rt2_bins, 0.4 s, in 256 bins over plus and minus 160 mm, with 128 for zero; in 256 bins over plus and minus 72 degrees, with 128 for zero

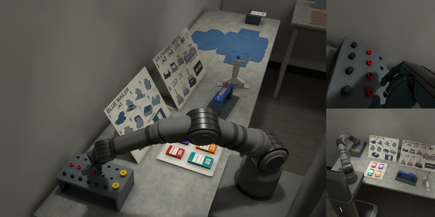R 610 161 110, -1 0 -100, 84 -54 -1, 12, tips 14 22 90, 14 57 92, 5 36 62. Base. Camera 104 736 991, 30 -72 -63, -92 -40 2

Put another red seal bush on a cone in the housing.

0 128 128 127 128 128 128 217 128 128 128 128 128 128 128 128 128 128 128 128
